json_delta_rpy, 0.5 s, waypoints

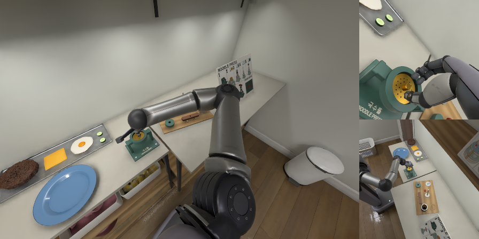R 485 -189 120, 2 -1 -100, 97 -23 2, 22, tips 12 22 105, 20 57 105, 5 57 105, -8 34 55. Base. Head -49 47. Camera 103 -62 587, 45 -51 -73, -75 -66 0

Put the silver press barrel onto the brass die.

{"arm": {"position": {"x": -39.7, "y": -179.6, "z": 25.7}, "rotation": {"roll": 0.1, "pitch": 0.2, "yaw": -10.3}, "grip": 0.87, "thumb": {"thumb_x": 0.0, "thumb_y": -24.0, "thumb_z": 0.0}, "index": {"index_x": 0.0, "index_y": 23.0, "index_z": 1.0}, "middle": {"middle_x": 0.0, "middle_y": 24.1, "middle_z": 0.2}, "ring": {"ring_x": 0.0, "ring_y": 0.1, "ring_z": 0.3}}, "base": {"forward": -0.1, "left": 0.0, "turn_left": 0.0}}
